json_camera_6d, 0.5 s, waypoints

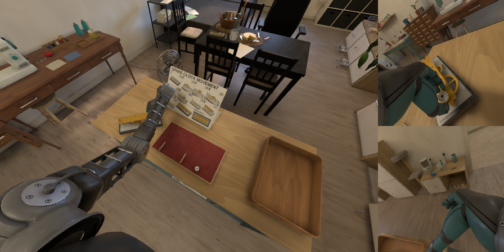R 503 528 257, 26 -37 89, 83 56 -1, 96, tips 15 -12 123, 21 106 124, 4 106 125, -13 107 122. L -229 -99 872, 0 51 86, 100 -8 5, 31, tips 15 -24 124, 23 -70 125, 7 -70 125, -10 -40 66. Base. Head 36 59. Camera 787, 0 -52 -85
{"right": {"position": [0.503, 0.528, 0.257], "rotation": [0.501, -0.740, -0.449, 0.826, 0.564, -0.007], "gripper": 0.096, "thumb": [0.015, -0.012, 0.123], "index": [0.021, 0.106, 0.124], "middle": [0.004, 0.106, 0.125], "ring": [-0.013, 0.107, 0.122]}, "left": {"position": [-0.229, -0.099, 0.872], "rotation": [-0.099, -0.855, 0.509, 0.995, -0.083, 0.053], "gripper": 0.031, "thumb": [0.015, -0.024, 0.124], "index": [0.023, -0.070, 0.125], "middle": [0.007, -0.070, 0.125], "ring": [-0.010, -0.040, 0.066]}, "base": [0.000, 0.000, 0.000], "head": [0.629, 1.024]}

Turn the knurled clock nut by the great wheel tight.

{"right": {"position": [0.503, 0.528, 0.258], "rotation": [0.501, -0.740, -0.449, 0.826, 0.564, -0.007], "gripper": 0.096, "thumb": [0.015, -0.012, 0.123], "index": [0.021, 0.106, 0.124], "middle": [0.004, 0.106, 0.125], "ring": [-0.013, 0.107, 0.122]}, "left": {"position": [-0.228, -0.099, 0.871], "rotation": [0.014, -0.856, 0.516, 1.000, 0.014, -0.005], "gripper": 0.018, "thumb": [0.015, -0.029, 0.124], "index": [0.024, -0.064, 0.125], "middle": [0.007, -0.062, 0.125], "ring": [-0.010, -0.040, 0.065]}, "base": [0.000, 0.000, 0.000], "head": [0.628, 1.024]}
